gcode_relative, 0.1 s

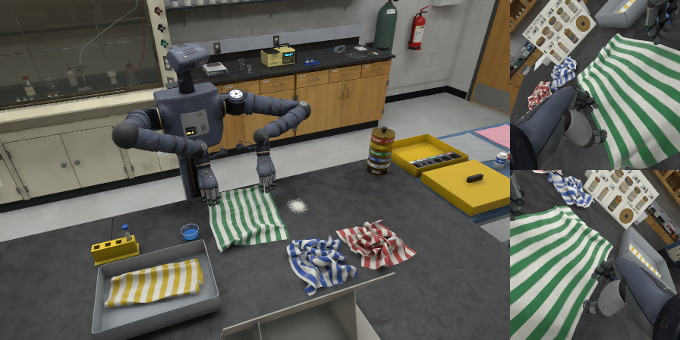R 423 -31 67, 0 0 -100, 100 -5 0, 47, tips 15 16 124, 21 78 125, 4 78 125, -12 79 122, -28 80 109. L 440 191 67, 0 0 -100, -95 30 0, 46, tips 15 -16 125, 21 -78 126, 4 -78 125, -12 -78 122, -28 -80 109. Base. Camera 1548 -286 899, -79 32 -52, 40 91 -5

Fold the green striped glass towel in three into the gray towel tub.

T1 G91 G1 X-0.3 Y0.2 Z-1.6 A0.0 B0.0 C0.0 S47.3
T2 G91 G1 X0.6 Y0.3 Z-1.5 A0.0 B0.0 C0.0 S46.7
